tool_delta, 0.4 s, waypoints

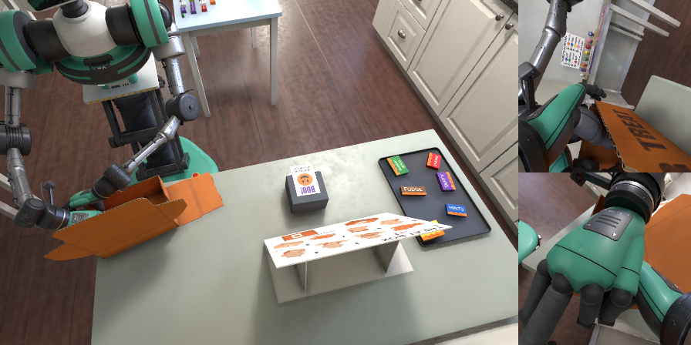R -541 899 336, -3 100 -5, 98 4 22, 38, tips 11 16 125, 24 69 125, 6 69 125, -11 44 77, -21 39 60. L -599 884 366, -26 81 -53, 97 22 -13, 90, tips 15 8 124, 24 -97 125, 6 -97 125, -10 -39 64, -22 -39 60. Base. Camera 927, -3 86 52, 100 4 0

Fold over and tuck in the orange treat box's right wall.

R500503495498501500484t510529495m500500500r501497492l499500499 L501497505503500500484t493469501i500499500m500500500r500501503l500500500 B500500500
